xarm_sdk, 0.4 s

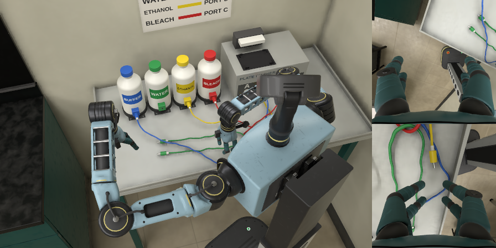R 308 -56 81, 0 0 -100, -95 32 0, 32, tips 18 -24 131, 19 24 131, -19 24 131, -19 -24 131. L 409 367 316, 0 0 -100, 0 -100 0, 112, tips 19 66 131, 19 -66 131, -19 -66 131, -19 66 131. Base. Camera -270 556 1325, 50 -35 -79, -62 -79 -4
right.set_servo_cartesian([308.0, -56.0, 81.0, 180.0, 0.0, -108.4])
right.set_gripper_position(242)
right.move_thumb(18.3, -24.0, 130.8)
right.move_index(18.6, 23.9, 131.0)
right.move_middle(-18.6, 23.9, 131.0)
right.move_ring(-18.6, -24.0, 130.8)
left.set_servo_cartesian([409.3, 366.8, 315.8, 180.0, 0.1, 0.0])
left.set_gripper_position(850)
left.move_thumb(18.6, 66.1, 131.0)
left.move_index(18.6, -66.1, 131.0)
left.move_middle(-18.6, -66.1, 131.0)
left.move_ring(-18.6, 66.1, 131.0)
base.move(0.0, 0.0, 0.0)

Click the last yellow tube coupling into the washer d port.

right.set_servo_cartesian([304.8, -55.2, 69.9, 179.8, 0.0, -106.8])
right.set_gripper_position(245)
right.move_thumb(18.2, -24.3, 130.7)
right.move_index(18.6, 24.3, 130.6)
right.move_middle(-18.6, 24.1, 131.0)
right.move_ring(-18.6, -24.5, 130.6)
left.set_servo_cartesian([409.2, 366.9, 315.9, 180.0, 0.1, 0.0])
